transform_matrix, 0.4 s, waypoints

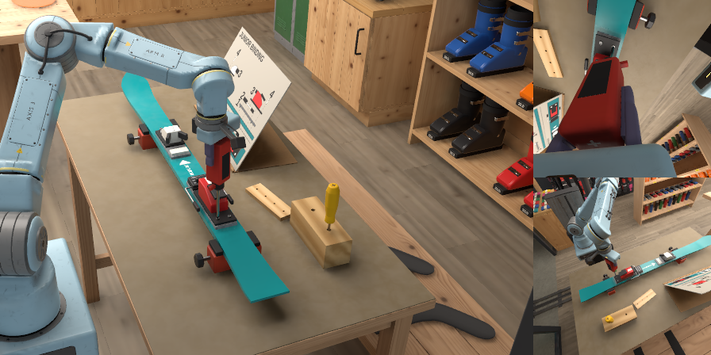R 504 124 258, 1 0 -100, -87 -50 -1, 41. Base. Camera 41 -1103 1069, 37 75 -55, 91 -41 5
matrix: 0.496 -0.868 0.006 0.504 -0.868 -0.496 0.004 0.124 -0.001 -0.007 -1.000 0.258; gripper: 0.041
base: 0.000 0.000 0.000

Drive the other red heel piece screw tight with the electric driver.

matrix: 0.494 -0.869 0.007 0.506 -0.869 -0.494 -0.014 0.124 0.016 0.001 -1.000 0.250; gripper: 0.032
base: 0.000 0.001 0.000
